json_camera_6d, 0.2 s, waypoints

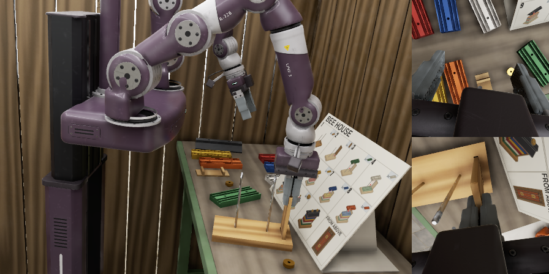R 200 148 995, -8 92 38, 99 11 -7, 7. L 142 -83 1368, 36 92 17, -26 28 -92, 94. Base. Camera 555, 9 -95 -31
{"right": {"position": [0.200, 0.148, 0.995], "rotation": [0.111, -0.373, 0.921, 0.991, 0.114, -0.073], "gripper": 0.007}, "left": {"position": [0.142, -0.083, 1.368], "rotation": [0.895, -0.286, -0.342, -0.264, 0.277, -0.924], "gripper": 0.094}, "base": [0.000, 0.000, 0.000]}

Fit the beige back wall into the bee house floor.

{"right": {"position": [0.200, 0.149, 0.999], "rotation": [0.107, -0.340, 0.934, 0.991, 0.112, -0.073], "gripper": 0.000}, "left": {"position": [0.142, -0.083, 1.369], "rotation": [0.895, -0.286, -0.342, -0.264, 0.277, -0.924], "gripper": 0.094}, "base": [0.001, 0.000, 0.000]}
